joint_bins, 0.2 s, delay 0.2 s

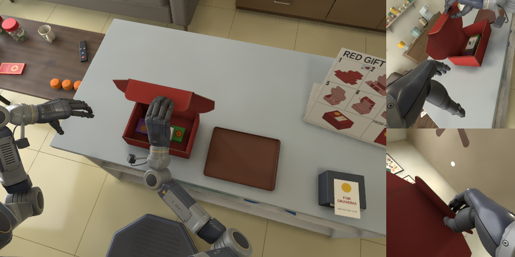R joints 40 32 -99 94 -93 -56 97, 556 -21 219, 99 0 -15, 14 24 96, 16, tips 16 34 124, 21 66 126, 3 63 125, -13 58 122, -28 61 109. L joints 54 31 -28 107 59 -104 -41, 443 269 154, 11 -10 -99, -70 70 -15, 96, tips 15 12 123, 21 -106 124, 4 -106 125, -12 -107 121, -28 -104 102. Torso joints 588. Base. Camera 202 -251 952, 37 14 -92, 26 -96 -4

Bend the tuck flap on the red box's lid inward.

142 117 124 166 166 133 75 249 128 115 127 128 141 127 128 139 128 128 139 128 128 140 124 123 123 131 131 131 141 132 255 128 128 128 128 128 128 128 128 128 128 128 128 128 128 128 128 128 128 128
